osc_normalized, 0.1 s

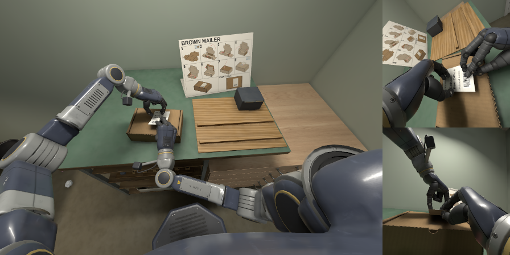R 503 26 924, 92 13 -36, 38 -41 83, 0, tips 15 38 124, 23 48 125, 6 53 124, -9 41 61, -21 40 55. L 573 29 919, -3 2 -100, -13 99 2, 32, tips 15 -24 125, 24 -70 125, 6 -70 126, -10 -40 66, -21 -39 59. Base. Head -14 54. Camera 104 -18 1420, 56 -14 -81, -25 -97 0

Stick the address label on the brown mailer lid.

[0.000, 0.000, 0.000, 0.000, 0.000, 0.000, 1.00, 0.000, 0.000, 0.000, 0.000, 0.000, 0.000, 0.000, 0.000, 0.000, 0.000, 0.000, 0.000, 0.000, 0.000, 0.000, -0.002, -0.010, -0.045, 0.000, 0.000, 0.000, 0.35, 0.000, 0.000, 0.000, 0.000, 0.000, 0.000, 0.000, 0.000, 0.000, 0.000, 0.000, 0.000, 0.000, 0.000, 0.000, 0.000, 0.000, 0.000, 0.000, 0.000]
